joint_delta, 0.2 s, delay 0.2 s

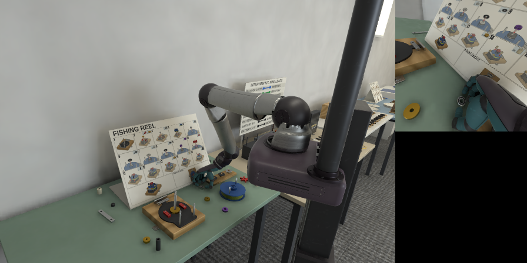R joints 22 92 -31 89 -62 -68 52, 423 -204 3, -2 35 -93, 100 6 0, 20, tips 16 22 106, 17 71 108, 7 43 74, -10 41 66, -22 39 60. Torso joints 939. Base. Camera 17 857 732, 36 -86 -35, -91 -41 6

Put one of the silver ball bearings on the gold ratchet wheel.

R503509503492504503497495t501505500i501495500m500500499r500500499l500500499
